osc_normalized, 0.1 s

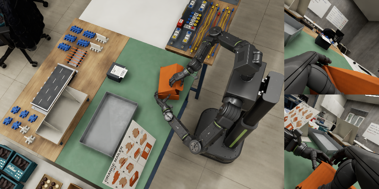R 449 43 158, 9 38 -92, 79 54 30, 61, tips 14 2 104, 18 76 105, 4 76 105, -11 75 102, -23 78 91. L 526 102 80, 11 -98 -17, -99 -12 1, 81, tips 16 10 103, 18 -89 104, 3 -90 105, -11 -90 102, -24 -88 86. Base. Camera 213 857 1853, 23 -35 -91, -92 -39 -8

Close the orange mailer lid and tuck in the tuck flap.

[0.015, 0.003, -0.027, -0.006, -0.003, 0.006, -0.44, 0.000, 0.000, 0.000, 0.000, 0.000, 0.000, 0.000, 0.000, 0.000, 0.000, 0.000, 0.000, 0.000, 0.000, 0.000, -0.005, -0.001, -0.002, 0.000, 0.000, 0.000, -1.00, 0.006, 0.000, 0.002, 0.000, 0.000, 0.000, 0.000, 0.000, 0.000, 0.000, 0.000, 0.000, 0.000, 0.000, 0.000, 0.000, 0.000, 0.000]
